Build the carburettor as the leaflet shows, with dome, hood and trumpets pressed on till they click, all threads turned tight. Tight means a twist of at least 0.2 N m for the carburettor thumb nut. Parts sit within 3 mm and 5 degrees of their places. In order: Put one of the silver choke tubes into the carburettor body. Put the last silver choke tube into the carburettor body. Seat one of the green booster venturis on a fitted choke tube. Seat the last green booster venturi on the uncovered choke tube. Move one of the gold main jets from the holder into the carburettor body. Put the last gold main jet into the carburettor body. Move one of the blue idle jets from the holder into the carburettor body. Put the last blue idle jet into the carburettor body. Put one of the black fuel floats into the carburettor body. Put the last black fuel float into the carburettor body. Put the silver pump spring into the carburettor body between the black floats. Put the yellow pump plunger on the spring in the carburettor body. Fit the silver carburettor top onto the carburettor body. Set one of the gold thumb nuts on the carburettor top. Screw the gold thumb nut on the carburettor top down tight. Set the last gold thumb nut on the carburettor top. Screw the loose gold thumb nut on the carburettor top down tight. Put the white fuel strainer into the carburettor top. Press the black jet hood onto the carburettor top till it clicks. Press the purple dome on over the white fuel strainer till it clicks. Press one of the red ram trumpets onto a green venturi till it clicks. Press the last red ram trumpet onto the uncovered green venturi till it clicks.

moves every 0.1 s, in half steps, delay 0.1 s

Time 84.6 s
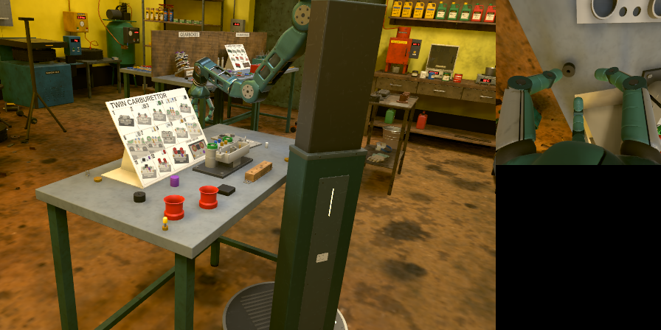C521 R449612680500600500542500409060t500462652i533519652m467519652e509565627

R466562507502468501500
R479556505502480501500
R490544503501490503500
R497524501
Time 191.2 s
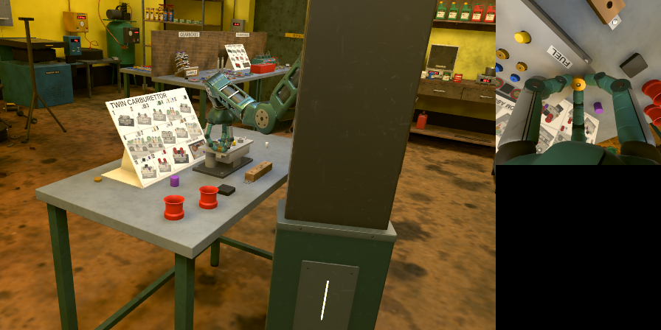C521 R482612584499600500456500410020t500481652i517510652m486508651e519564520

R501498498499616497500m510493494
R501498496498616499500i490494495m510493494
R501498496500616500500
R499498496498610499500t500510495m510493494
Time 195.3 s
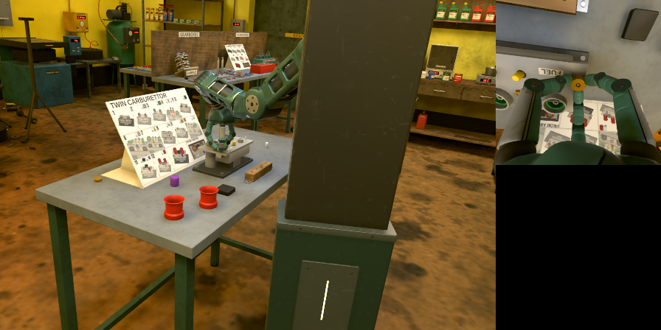C521 R482612584500600501411500454020t500481652i517510651m486508651e512554528

R499498496500608500500i490493495m511492494
R499498496500570500500i490493495m511492494
Ri491493495m511492494
R499498496i491493495m511492494
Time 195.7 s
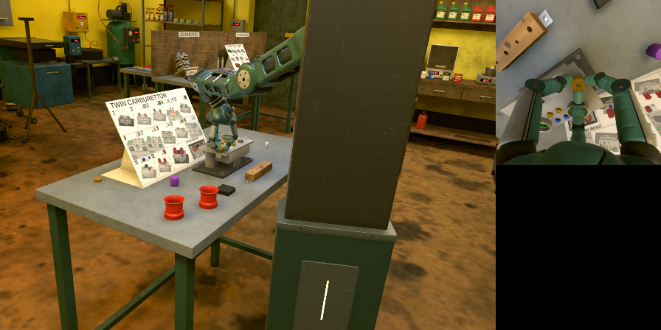C521 R482612584501600501400501504020t500481652i516509651m486508652e507542536

Ri491493495m511492494
Ri491493495m511492493
Rt500508496i493495496m509493495
Rt500503499i498498499m503498499
R499500496499490502500t500499500i501500500m499500500
R498500495499458502500t500499500i501501500
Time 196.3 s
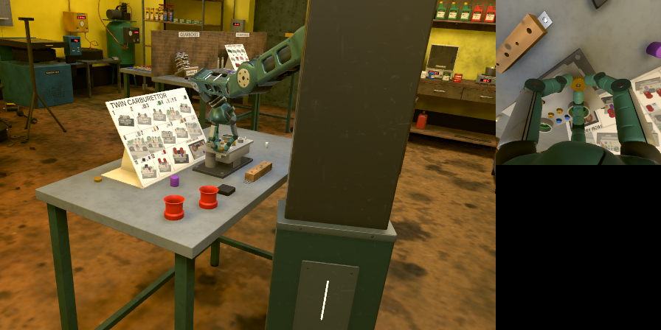C521 R482612584501600501400501504021t500481652i517510651m485509652e507541536

R499500497499424502500t500498500i502501500m499501500
R499500497500406500500i502501500
R498500499500402500500i501500500m500500499
R500500500500402500500i499499500
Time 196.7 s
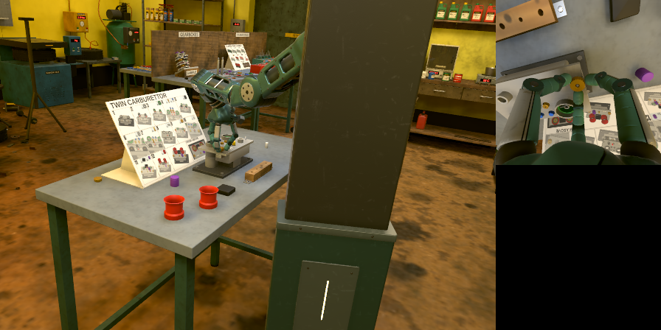C521 R482612583500600500412500453026t500478653i519511651m482510653e512555526

R499500502500402500500t500500499
R500500500502402501500
R502500501502404501500
R503500499500404500500
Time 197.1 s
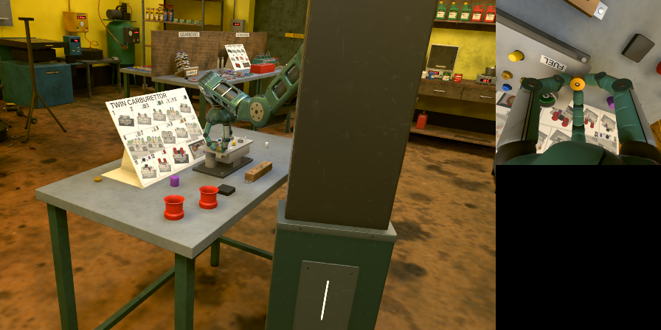C521 R482612584500600500463500407025t500477652i518510651m483510652e521565519

R500500500500404500500
R502500501500402500500
R502500501500410500500
R501500503502442501500
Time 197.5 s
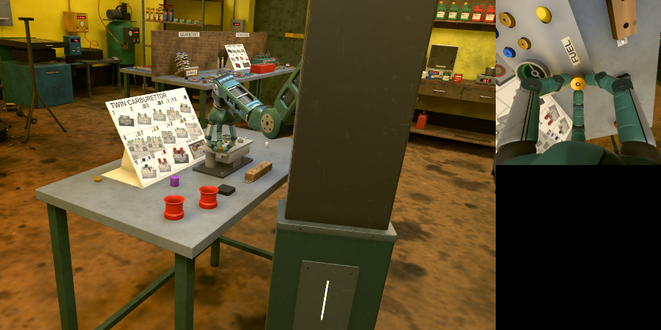C521 R482611583500600500524500403026t500477652i518510651m483510652e526569517

hold
hold
Ri499499499
Rt500501501i502501501m501499501
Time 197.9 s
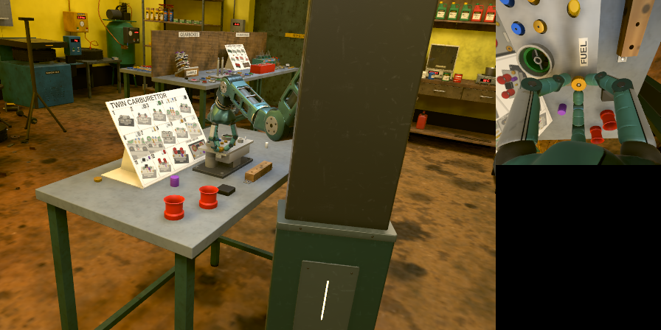C521 R482611584500600501547501412026t500477652i518511651m483510652e529570517

Rt500503501m503498501
R500502500498502499500t500504500i502501501
Rt500505500
R500500500500510500500t500502499i496498499m504498498
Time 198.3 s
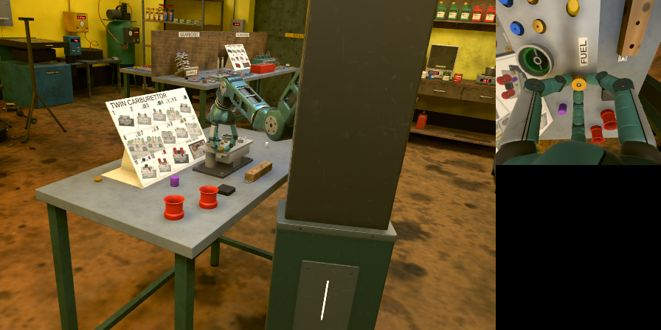C521 R482612584500600500547500411024t500480652i520512652m484509653e529570517

R503500499500548500500t500505498i492495497m508495496
R501500498500590500500t500503498i494497498m506496497
R500500500500612500500t500505497i495497498m507496496
R500500500500616500500t500507497i494497498m508495496
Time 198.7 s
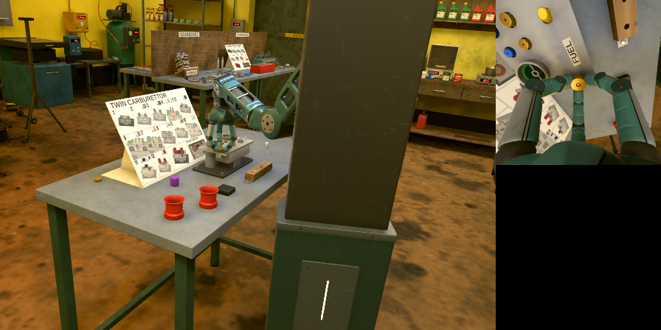C521 R482612584500600500506500400021t500480652i517510652m486508652e526568517

R501498498500616500500t500508497i493496497m509495495
R501498498500616500500t500509496i492495496m510494494
R501500498500616500500t500510495i491494495m511493493
R501498498498616499500i490494495m512492493
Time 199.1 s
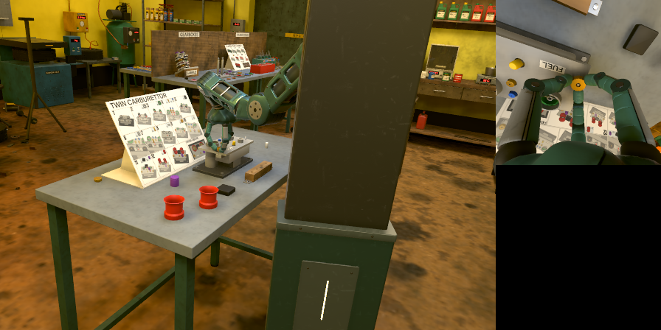C521 R482612584499600501423500437020t500481652i517510651m486508652e514558525

R501498496498616499500i491494495m511492493
R499498496498608499500m512492493
R499498496498570499500i491494495m512492493
Rm512492493
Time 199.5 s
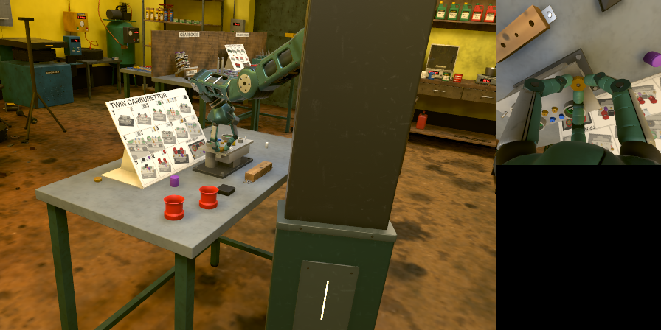C521 R482612584500600501400500499020t500481652i516510651m486508652e508545534

Rm512491493
Ri491494495m512491493
Rt500507497i493496497m509493495
Rt500502499i498498499m503498498
R499498496499492502500t500499500i501500500m499500500
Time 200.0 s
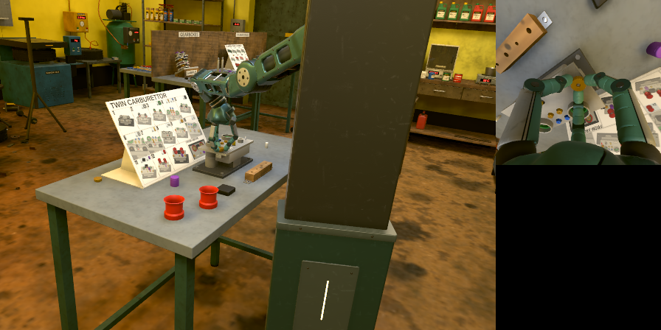C521 R482612584501600501400501504020t500481652i517510651m485508652e507541536

R499498496499458502500t500499500i501501500
R497500497499424502500t500498500i502501500m499500500
R499500497500406500500
R499500497500402500500i501500500m500500499
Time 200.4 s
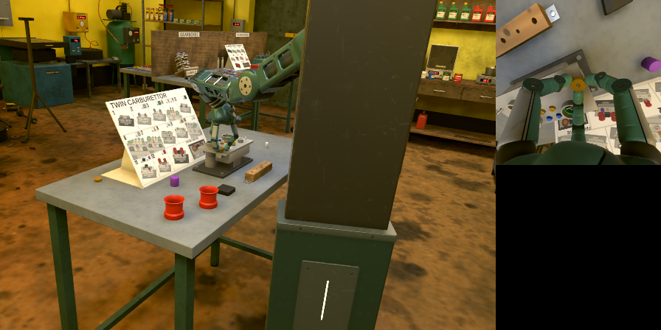C521 R482612584500600500405500469025t500478652i518511651m483510653e511552529

R500500500500402500500i499500500
R500500500500402500500
R500500500500402500500
R500500500500404500500
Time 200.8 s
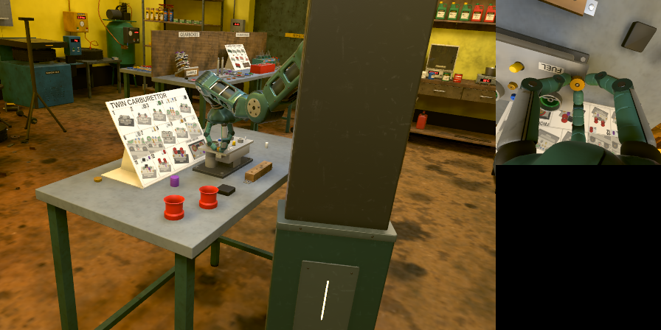C521 R482612584500600500448500415025t500478652i518510651m483510652e518563520

R502500501500404500500
R503502499499404502500
R502502501499404502500
R500500500502410501500t500501500
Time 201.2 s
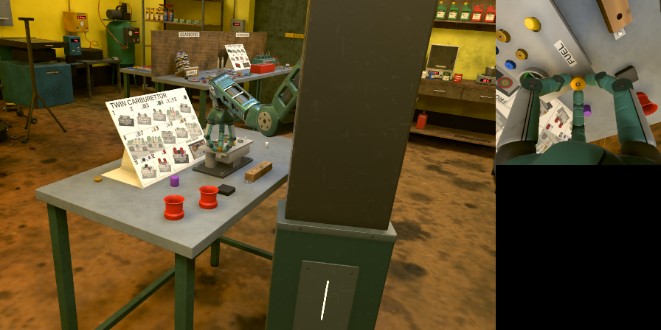C521 R482612584500600500506500400025t500478652i518510651m483510652e525568517

R502498501502442501500
hold
R500502500500496500500
R498502499
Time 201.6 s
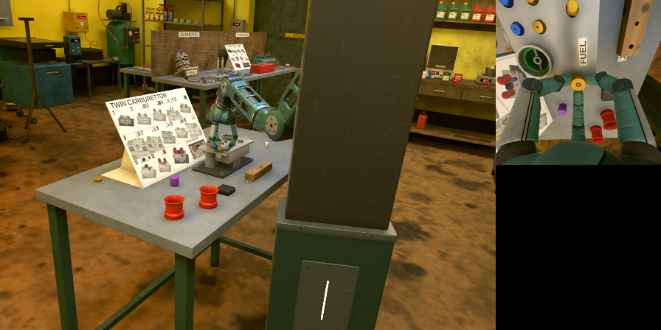C521 R482611584500600501547501412025t500479652i518511652m483510652e529570517

hold
Rt500501501i502501501m501500501
Rt500503501m503498501
R500500500500502500500t500504501
Rt500502499i497498499m502499499
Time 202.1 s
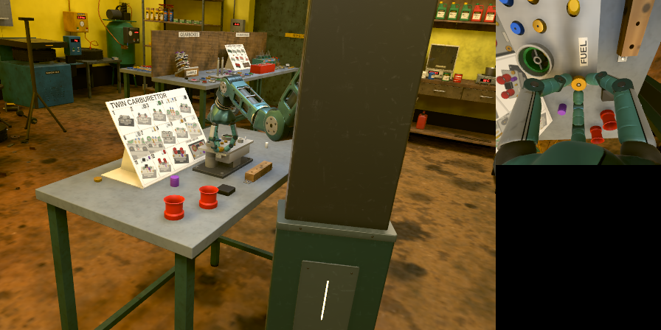C521 R482612584500600501547501412024t500480653i520511652m484509653e529570517

R502500501498510499500t500505497i492496497m506497496
R503500499498548499500t500505497i492495497m507496496
R501500498500590500500t500506497i492496497m508495496
R501500498500612500500t500508496i492495496m509495495
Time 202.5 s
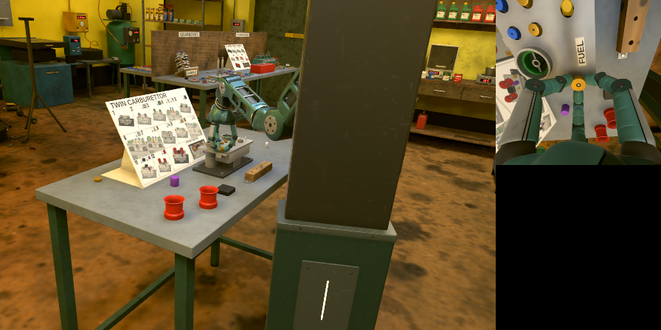C521 R482612584500600500526500403021t500481652i517510652m485509652e526569517

R501500498500616500500t500509496i491495496m510494495
R501498498500616500500t500510496i490494495m511493494
R501498498501616498500i489494495m511493494
R499500497499616497500m511493494
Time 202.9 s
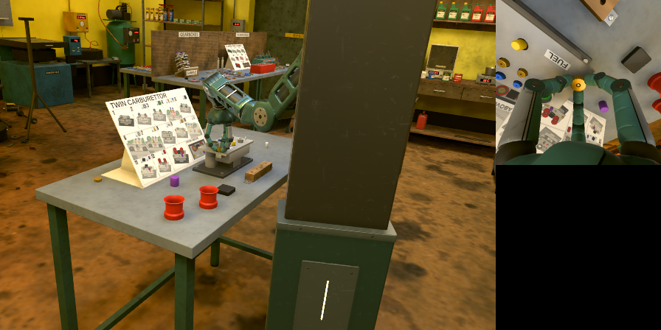C521 R482612584499600500447500415020t500481652i517510651m486508652e517561522

R499498497498618499500m511492494
R499498497500618500500t500510495m511492494
R499498497500608500500i490494495m511492494
R499498496498570499500m511492494
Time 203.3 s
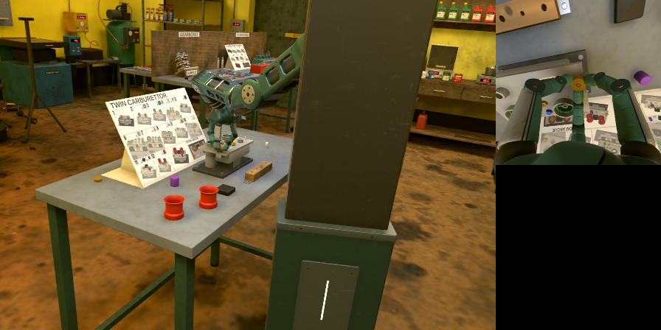C521 R482612584500600501401500483020t500481652i517510651m486508652e508545533

R499498496m511492494
Rm511491494
Rm511491493
Rt500507497i492495496m509493495
Rt500503499i497498499m503498498
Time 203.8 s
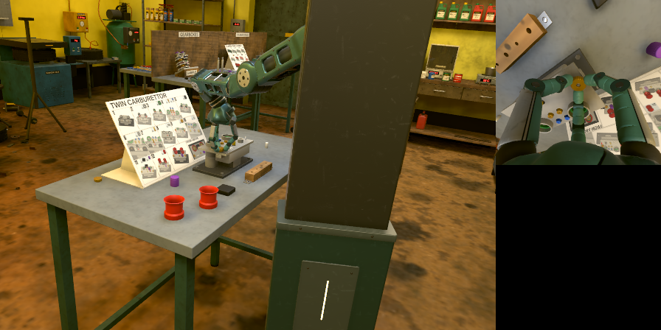C521 R482612584500600501400500504020t500481652i516510651m485509652e507541536

R499498496499492502500t500499500i501500500m499500500
R498500495499460502500t500499500i501501500
R497500497500424500500t500498500i502501500m499501500
R499500497500404500500
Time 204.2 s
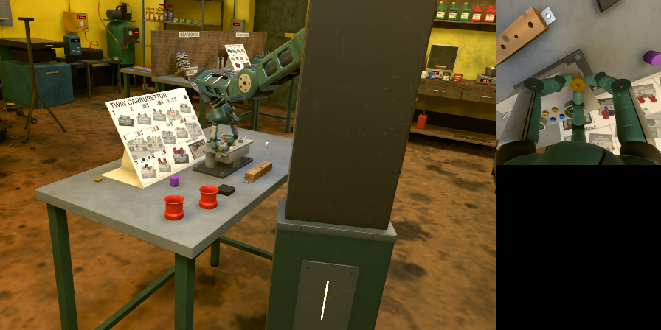C521 R482612584500600500401500486024t500479652i517510652m483510652e508545534

R501500498500400500500
R502500501500402500500t500500499
R502500501500404500500
R500500500500404500500t500501499
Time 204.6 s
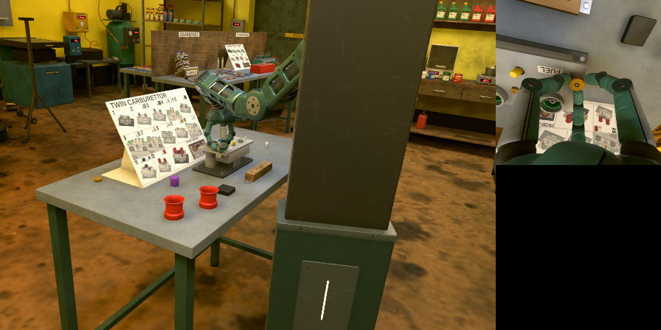C521 R482612584500600500440500420026t500477652i519511652m483510652e516561522

R501502498502404501500
R503500499502404501500
R503500499500404500500
R502500501500402500500
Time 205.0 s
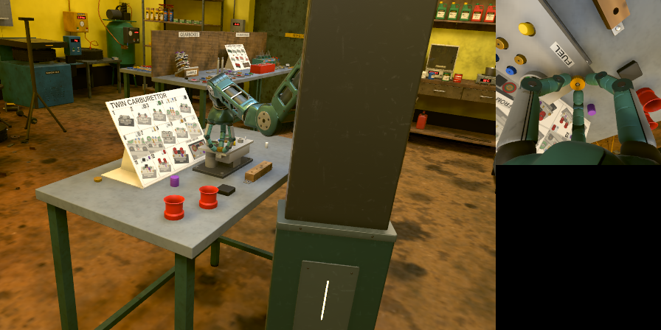C521 R482612584500600500497500400026t500478652i519511652m483510652e523567518

R499500502500410500500
R501500503502442501500
Rm498501500
R501500498500496500500
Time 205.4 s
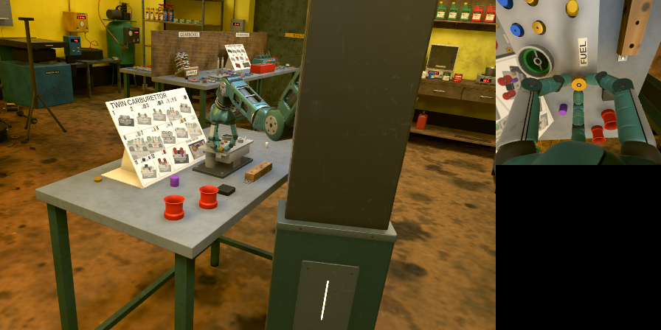C521 R482612584500600501547501412026t500478651i519511652m483510652e529570517

Rm498501500
Rt500499501i501500500m498501500
Rt500500501i499499500m502499500
R500502500500502500500t500503501i497498501m504498500
Rt500504500
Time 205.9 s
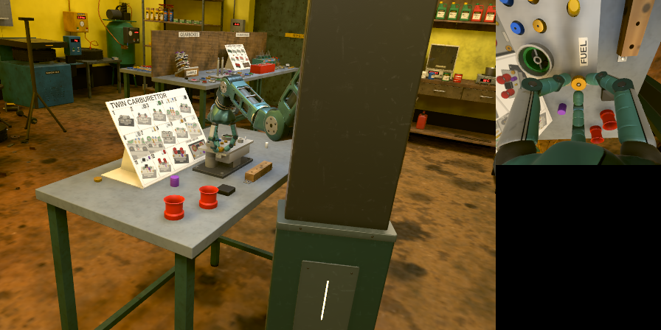C521 R482612584500600500547500412027t500478652i519511652m482511652e529570517

R500500500500502500500t500505500i499499500m504498500
R500500500500510500500t500502499i497498498m503499499
R501500498498548499500t500505497i492495495m506496496
R501500498498590499500t500506496i490494495m509495495
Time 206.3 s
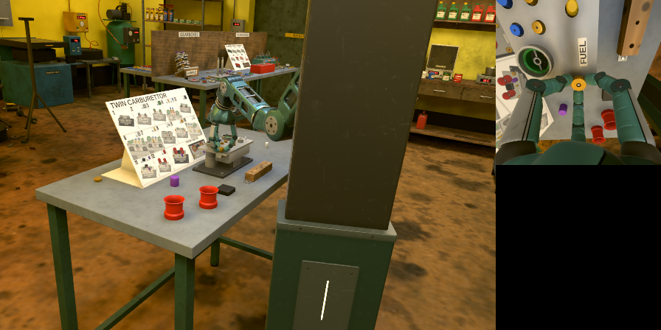C521 R482612584500600501544501410022t500481653i518510653m484509653e529570517

R500500500500612500500t500508496
R498498499500616500500t500509496i490494495m509495495
R499498497501616498500t500509496i489493494m511494494
R499498497501616498500t500510496
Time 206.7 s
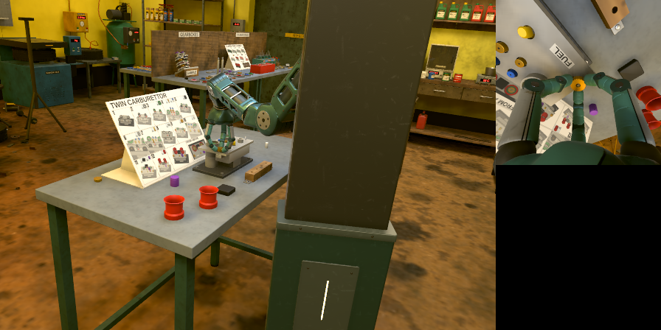C521 R482612584499600499465499406020t500481652i516509652m485509651e519563520

R499498497500616500500
R499498497500616500500m511493494
R499498497500614500500i489493495
R499498497498606499500
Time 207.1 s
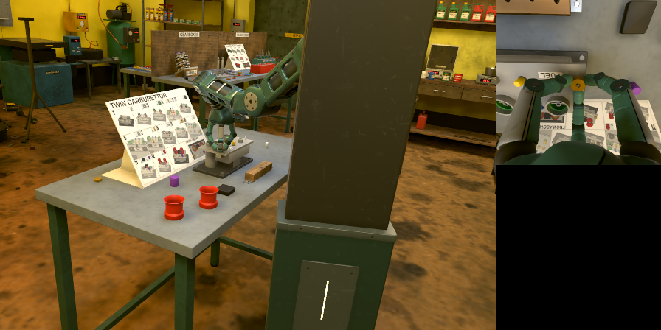C521 R482612584499600501411500454020t500481652i516509651m485508651e512554527

R501498498498572499500
hold
hold
R499498496t500506497i493495496m507495496
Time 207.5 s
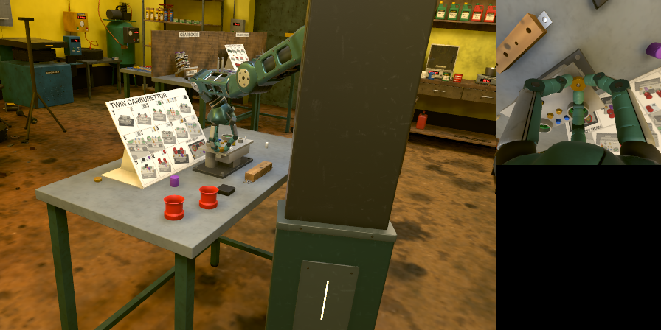C521 R482612584501600501400501504020t500481652i516509652m485509651e507541536

Rt500507497i492495496m508494496
Rt500509496i491494495m510493494
Rt500507497i492495496m509494495
Rt500503499i497498499m503498499
R499498497499494502500t500499500i501500500m499500500
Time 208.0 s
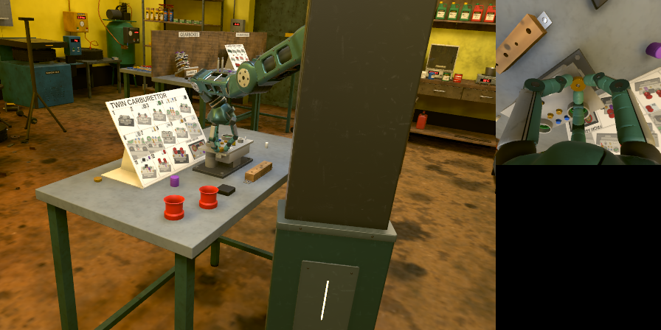C521 R482612584500600501400500504021t500481652i516509652m484509652e507541536

R499498497499464502500t500499500i501501500m499501500
R499500497500428500500t500498500i502501500m499501500
R499500497500406500500m499501500
R501500498500402500500
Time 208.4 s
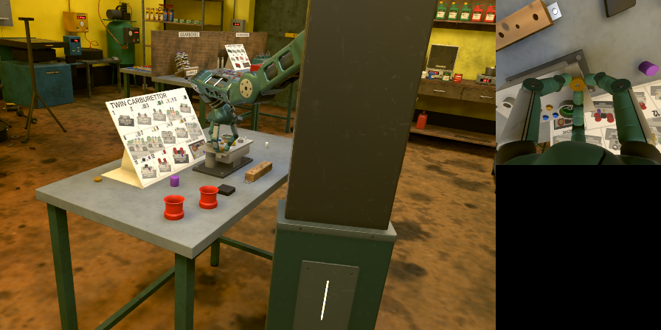C521 R482612584500600500408500462026t500477652i518510652m483510652e511552529

R500500500500404500500t500500499
R502500501500404500500
R502500501502402501500
R502500501502402501500
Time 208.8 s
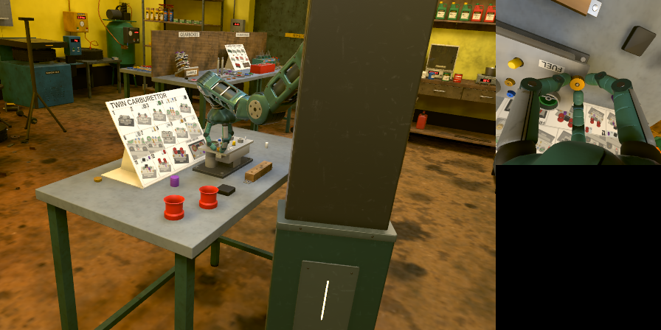C521 R482612584500600499446499416026t500477652i518511652m482510652e516560522

R501500498501404498500i501501500m498501500
R501500498500404500500t500500501
R502502501500404500500
R502502501500408500500
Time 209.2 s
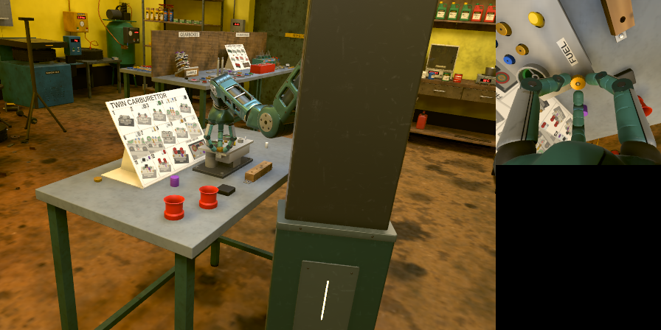C521 R482612583500600500513500401028t500477652i519511652m481511652e524568517

R502500501502438501500
Rt500499500i501500500
R500500500500496500500m499500500
hold
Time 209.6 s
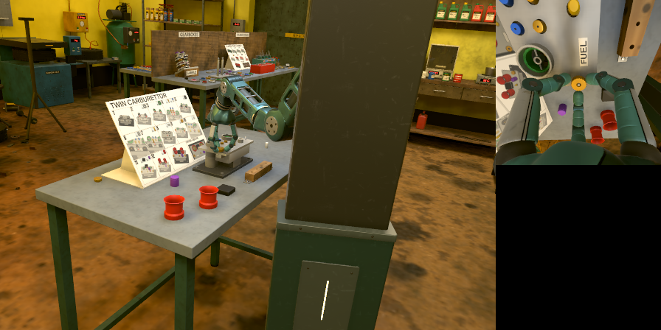C521 R482612584500600501547501412029t500477652i520511652m480511652e529570517

Rt500502500i499499500m501499500
Rt500505500i496498500m504498500
R502500501500502500500t500505500
Rt500505500i499499500m504498500
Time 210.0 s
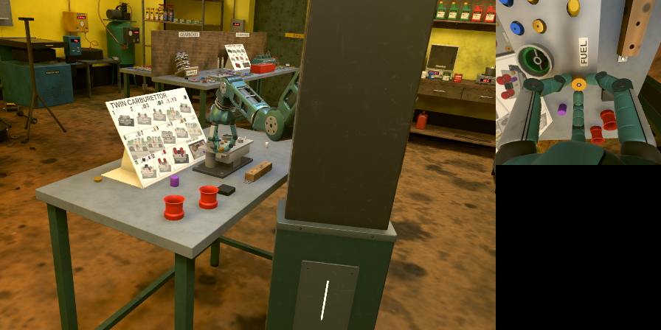C521 R482612584500600501547501412024t500480653i518510653m483510652e529570517

R501500498500508500500t500501499i498499499m501499499
R501500498498544499500t500504497i494497497m505497497
R501502498498586499500t500508496i490494495m508495495
R498500499500610500500
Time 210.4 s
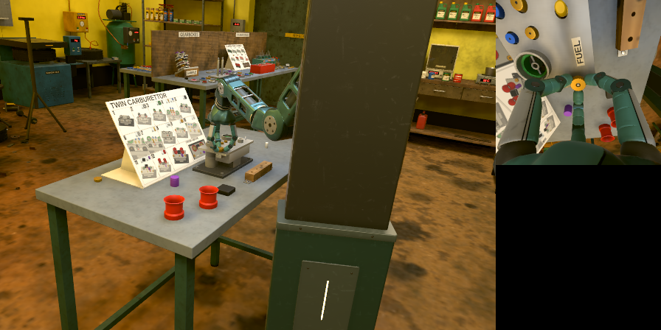C521 R482612584500600500527500404022t500480652i517510652m484509651e528569517

R499498497500616500500t500510496i490494495m508495496
R499498497500616500500t500511496i489493495m509494496
R498498499501616498500t500511495i488493494m510494495
R499498497501616498500i489493494
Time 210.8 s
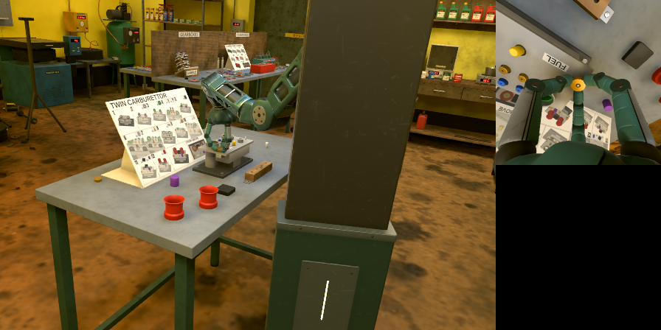C521 R482612584499600500448500415020t500481652i516509652m485509651e519564520

R499498497500616500500i489493494
R499498497498614499500i489493494
R499498497498610499500
R499498497498576499500
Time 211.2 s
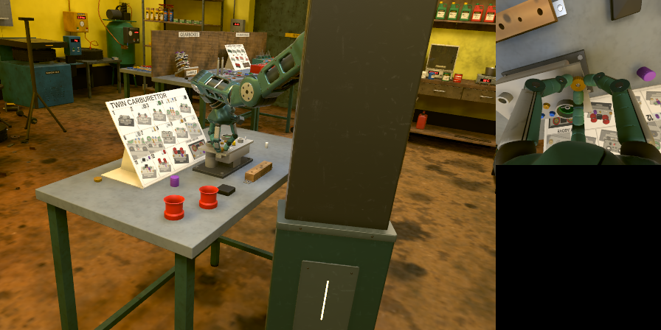C521 R482612584500600501402500480020t500481652i516509651m485509651e510550530

hold
R499498497499506502500
hold
hold
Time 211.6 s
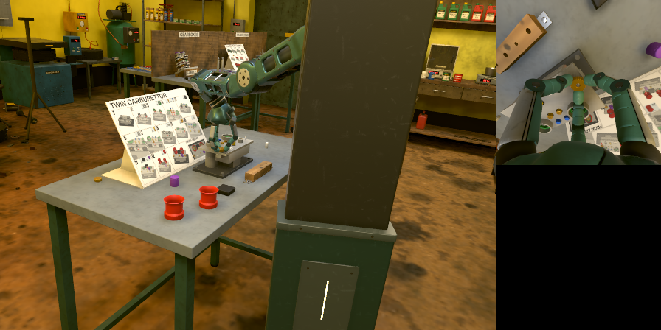C521 R482612584500600501400500504020t500481652i516509651m485509651e507541536

R499498497t500509496i491494496m508494496
R499498497498492499500t500504498i496497498m504498498
R499498497500458500500t500499500i501500500m499500500
R497498497500424500500t500499500
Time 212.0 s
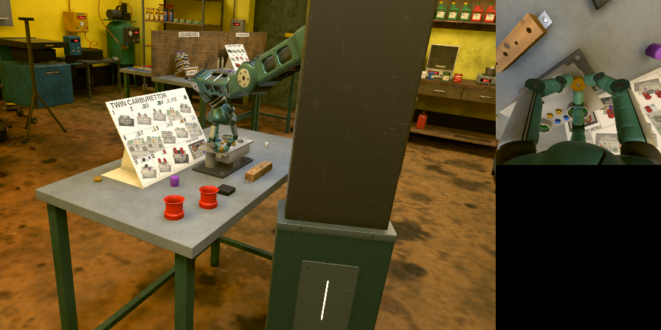C521 R482612584500600500400500493022t500480652i517510652m484509651e508544534

R499500496500406500500t500499500i501501500m498501500
R501500498500402500500t500499500i502501500
R500500500500402500500t500500499
R499500502500404500500
